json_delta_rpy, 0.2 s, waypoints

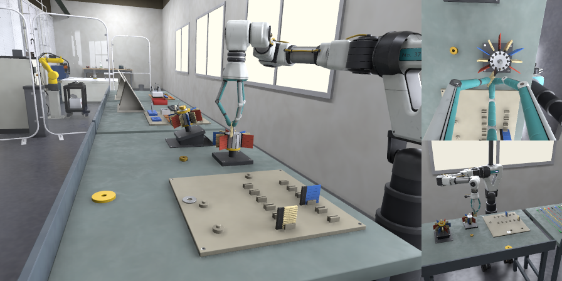R 440 -349 990, 0 0 -100, -83 56 0, 0, tips 0 -10 199, 4 3 199, -4 3 199. Base. Camera 884 510 1179, -38 -89 -25, -92 38 4

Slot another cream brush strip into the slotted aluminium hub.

{"arm": {"position": {"x": -0.1, "y": 0.2, "z": -2.3}, "rotation": {"roll": 0.0, "pitch": -0.1, "yaw": 0.0}, "grip": 0.10, "thumb": {"thumb_x": 0.0, "thumb_y": 16.3, "thumb_z": -6.1}, "index": {"index_x": -20.5, "index_y": -12.7, "index_z": -10.5}, "middle": {"middle_x": 19.3, "middle_y": -11.8, "middle_z": -10.0}}, "base": {"forward": 0.1, "left": 0.0, "turn_left": 0.0}}
